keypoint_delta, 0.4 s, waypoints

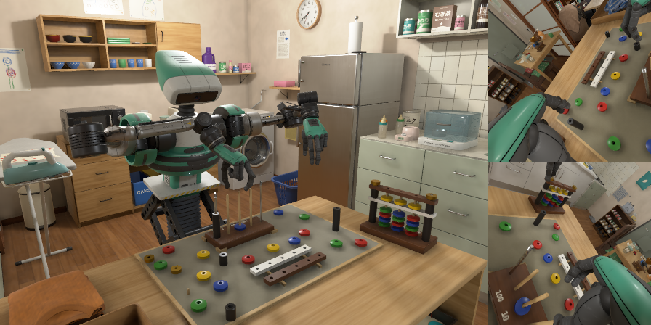R -28 361 1022, 0 100 -7, 94 -3 -35, 50, tips 15 14 124, 24 79 125, 7 80 125, -10 40 65, -22 40 58. L 227 315 1181, 0 100 0, -11 0 99, 96, tips 15 12 123, 24 -105 124, 6 -106 125, -10 -40 67, -21 -39 59. Base. Camera 557, 0 27 96, 100 2 0

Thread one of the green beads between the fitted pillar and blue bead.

R463508350504499506494501506t500500500i500499500m500500500r500500502l501499502 L500500499t500500500i499500500l500500500 B500500500
